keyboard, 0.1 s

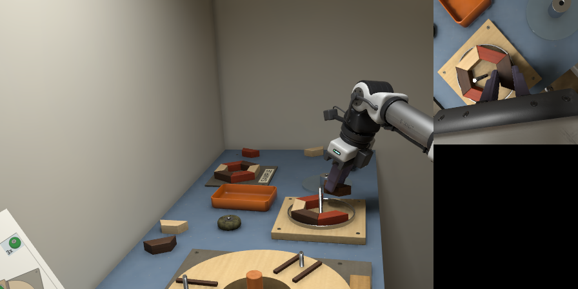R 233 391 966, -27 91 30, 73 0 68, 25. Camera 467, -3 27 96, 100 9 0

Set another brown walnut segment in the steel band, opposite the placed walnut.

> f2 x9
